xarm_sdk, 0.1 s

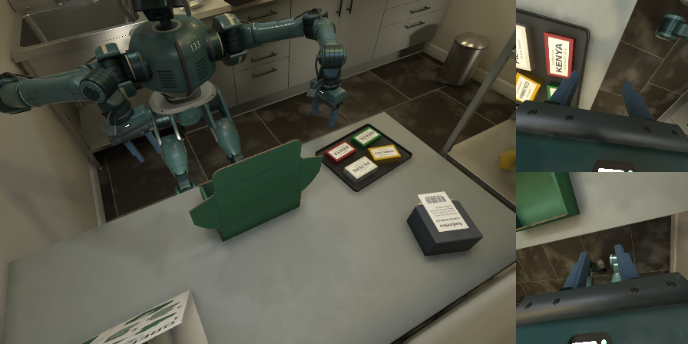R 452 -206 983, 18 17 -97, -2 -98 -18, 41. L 496 343 913, 1 0 -100, -99 -12 -1, 69. Base. Camera 1095 -166 1542, -60 26 -76, 45 89 -5
right.set_servo_cartesian([451.7, -206.0, 983.5, -169.7, -9.9, -2.7])
right.set_gripper_position(319)
left.set_servo_cartesian([496.1, 343.1, 912.9, -179.6, -0.1, -82.9])
left.set_gripper_position(532)
base.move(0.0, 0.0, 0.0)

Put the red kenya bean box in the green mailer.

right.set_servo_cartesian([454.2, -205.6, 981.9, -169.7, -9.6, -2.7])
left.set_servo_cartesian([498.4, 343.4, 911.0, -179.8, -0.1, -82.8])
base.move(36.7, 5.4, 0.2)
